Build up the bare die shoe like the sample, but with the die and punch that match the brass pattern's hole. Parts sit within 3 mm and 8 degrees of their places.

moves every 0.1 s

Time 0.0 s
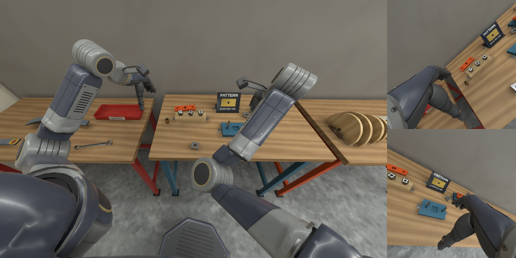C549 R557592349498600504531497595096t515488623i521606624m504606625r487607622l472604602e510593284 L449585364506600504480505402096t515512623i521394624m504394625r487393622l472396602e392582298

R501500499 L501499498
R501499499
R503498499501500499500
R505496499501500498500 L501499499
R507495499502499497500e508504503
R509493500502499495500e512507504
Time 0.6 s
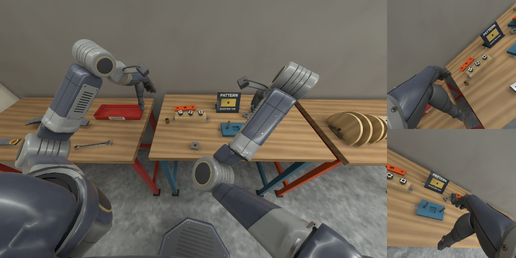C549 R559590349501600506530494595096t515488623i521606624m504606625r487607622l472604602e512594285 L449585364506600504480505402096t515512623i521394624m504394625r487393622l472396602e392582298

R513491500502499494500e514508505
R514489501503499492500e516508506
R515488500503498491500e519511505
R515488500503498490500e522511505
R516489500502497488500e524512504
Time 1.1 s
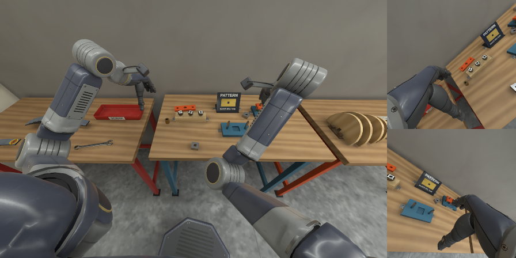C549 R566585350514598510527486595096t515488623i521606624m504606625r487607622l472604602e521599288 L449585364506600504480505402096t515512623i521394624m504394625r487393622l472396602e392582298

R515490499502496487500e526514503
R515491499501496486500e530515502
R514494498500495485500e532515501
R512497498498494485500e533515498
R510501498496493484500e534515496
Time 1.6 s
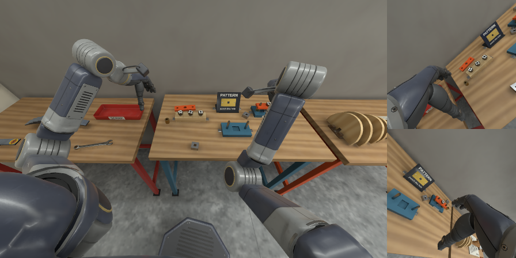C549 R575581350542590513512480597096t515488623i521606624m504606625r487607622l472604602e537607288 L449585364506600504480505402096t515512623i521394624m504394625r487393622l472396602e392582298

R509506497495493484500e535516493
R508512496493492484500e536516490
R508515495492491485500e537515487
R511516495494492488500e539513485
R515513495497493492500e541510485
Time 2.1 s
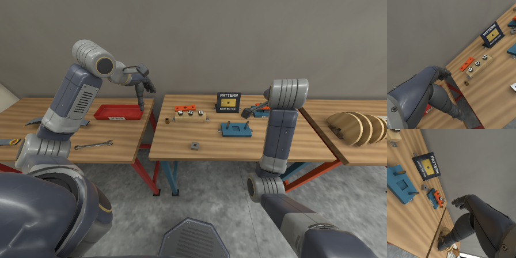C549 R579586349563577511494490599096t515488623i521606624m504606625r487607622l472604602e558615282 L449585364506600504480505402096t515512623i521394624m504394625r487393622l472396602e392582298

R518508494500494495500e540507484
R518507493502495498500e539505482
R517509491502495500500e538504479
R515512489501495501500e535503477
R513512489500494502500e533502475
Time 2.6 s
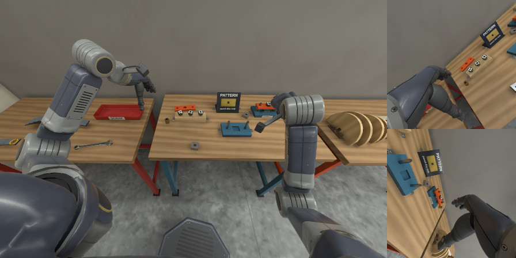C549 R589592346566573519482491598096t515488623i521606624m504606625r487607622l472604602e578618271 L449585364506600504480505402096t515512623i521394624m504394625r487393622l472396602e391582298

R511512490501494503500e531501474
R510510491502493503500e528499473
R509507491503493504500e527498472
R508507490503493506500e525497471
R506508489502494507500e522497470
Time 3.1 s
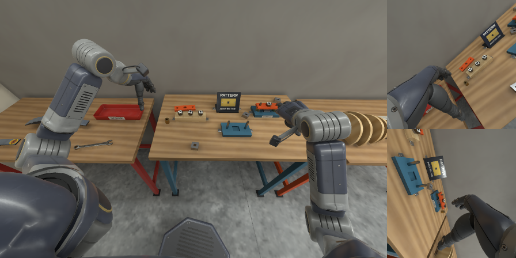C549 R593598341558576529471486595096t515488623i521606624m504606625r487607622l472604602e594618255 L449584364506600504480505402096t515512623i521394624m504394625r487393622l472396602e391582298

R503509488502494507500e518497469
R501510486502494508500e515497469
R499511485501495509500e513498469
R498510485501496509500e510497471
R498510484500497510500e507497472
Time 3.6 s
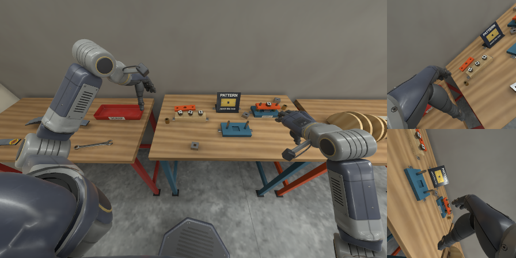C549 R593603336544582536464479591096t515488623i521606624m504606625r487607622l472604602e601617238 L449585364506600504480505402096t515512623i521394624m504394625r487393622l472396602e391582298

R497509484500497510500e505497473
R496508485501498510500e504498475
R496507486501499509500e503498478
R496506487500499509500e502498480
R496505488500499508500e500497483
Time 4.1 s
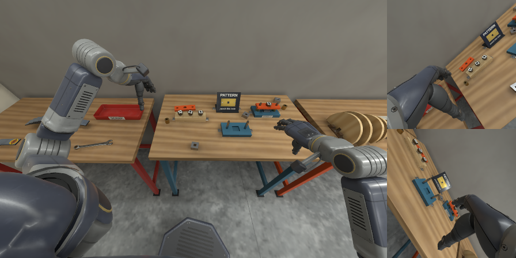C549 R590608327525589539466471589096t515488623i521606624m504606625r487607622l472604602e603616225 L449584364506600504480505402096t515512623i521394624m504394625r487393622l472396602e391582298

R496504490500499507500e499498485
R496503491500500506500e499498488
R497501493501500505500e500499490
R498501494500500504500e500499493
R498501496500500503500e500499496
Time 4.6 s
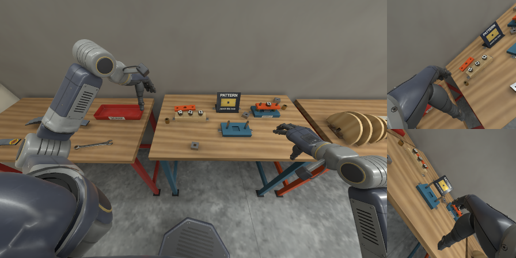C549 R588610324516591540468467589096t515488623i521606624m504606625r487607622l472604602e602615218 L449585364506600504480505402096t515512623i521394624m504394625r487393622l472396602e391582298

hold
hold
hold
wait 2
R501499498
hold
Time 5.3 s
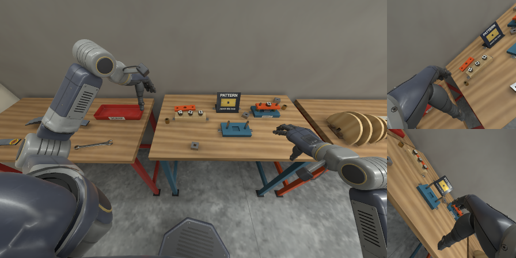C549 R588610323515591540469466589096t515488623i521606624m504606625r487607622l472604602e602615217 L449585364506600504480505402096t515512623i521394624m504394625r487393622l472396602e391582298

R500499498
hold
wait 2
B502496503
B507488507
B513478513
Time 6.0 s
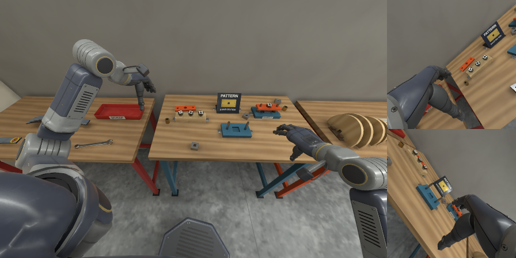C549 R588610323515591540469466589096t515488623i521606624m504606625r487607622l472604602e603615217 L449585365506600504480505402096t515512623i521394624m504394625r487393622l472396602e392582299

B518470519
B523462524
B527456527
B531451530
B533447533
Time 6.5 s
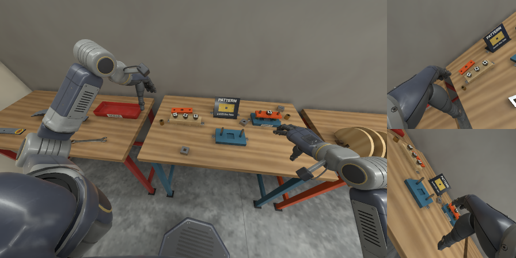C549 R588610323515591540469466589096t515488623i521606624m504606625r487607622l472604602e599615215 L449585365506600504480505402096t515512623i521394624m504394625r487393622l472396602e390582299

B534445535
B535444536
B535445535
B533446533
B531450531
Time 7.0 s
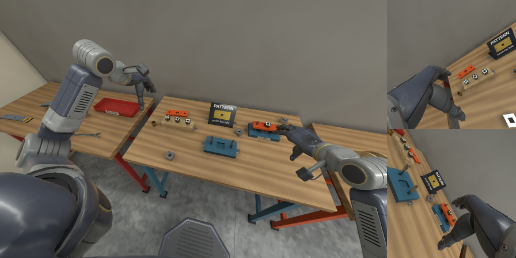C549 R588610323514591539469466589096t515488623i521606624m504606625r487607622l472604602e599615215 L449585364506600504480505402096t515512623i521394624m504394625r487393622l472396602e389582298

B528455529
B524461525
B519468520
B514477514
B509486509
